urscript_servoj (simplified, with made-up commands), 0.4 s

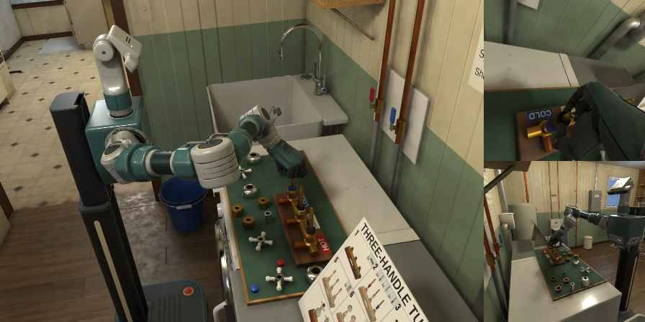R joints 114 42 -111 115 -112 86 -66, 545 -132 137, 5 9 -99, 78 -62 -1, 10, tips 18 29 107, 18 63 108, 6 45 64, -10 42 57, -22 42 52. Torso joints 640. Base. Camera 296 -1163 903, 8 83 -55, 99 -13 -6
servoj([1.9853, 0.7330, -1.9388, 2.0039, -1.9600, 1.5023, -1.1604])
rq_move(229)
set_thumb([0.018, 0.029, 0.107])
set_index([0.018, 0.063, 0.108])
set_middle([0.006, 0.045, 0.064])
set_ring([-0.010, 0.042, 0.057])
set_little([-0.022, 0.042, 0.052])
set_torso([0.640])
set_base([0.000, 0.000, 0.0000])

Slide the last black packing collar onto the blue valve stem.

servoj([1.8986, 0.8111, -1.9955, 2.0914, -2.1653, 1.3512, -0.9897])
rq_move(255)
set_thumb([0.018, 0.031, 0.106])
set_index([0.019, 0.059, 0.107])
set_ring([-0.010, 0.042, 0.058])
